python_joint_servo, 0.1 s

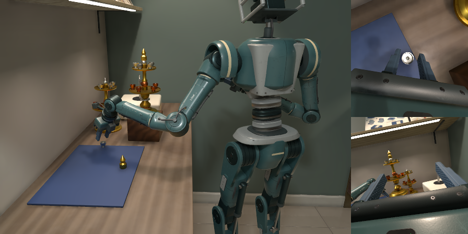R joints 2 24 -53 133 -18 -3 -146, 305 75 306, 46 80 38, 87 -50 1, 110. L joints -22 37 57 87 -132 75 -17, 261 698 60, 44 24 -87, 48 -88 0, 38. Torso joints 496. Base. Camera -1060 800 577, 90 -32 -31, -33 -94 0
right.servo_j([0.034, 0.411, -0.918, 2.326, -0.307, -0.046, -2.553])
right.gripper.move(0.110)
left.servo_j([-0.382, 0.646, 0.989, 1.526, -2.305, 1.301, -0.292])
left.gripper.move(0.038)
torso.move(0.496)
base.move(0.000, 0.000, 0.000)

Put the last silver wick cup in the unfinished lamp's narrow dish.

left.servo_j([-0.377, 0.647, 0.983, 1.514, -2.306, 1.291, -0.296])
